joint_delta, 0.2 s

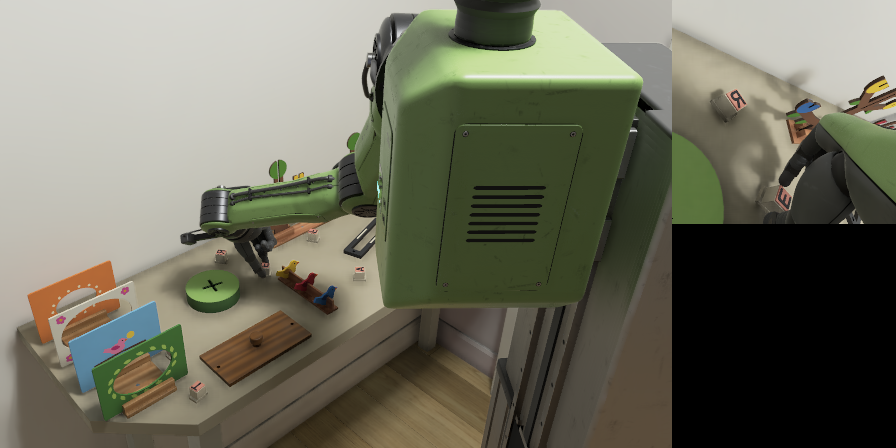R joints 2 38 66 -86 80, 296 -566 25, -34 3 -94, -8 -100 0, 16, tips 15 25 124, 15 69 126, 6 43 74, -10 40 66. Torso joints 822. Base. Camera 194 521 818, -3 -84 -54, -100 3 2

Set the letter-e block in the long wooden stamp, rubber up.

R497500503501504501t500500500i500500500m500500500r500500500 B500500500
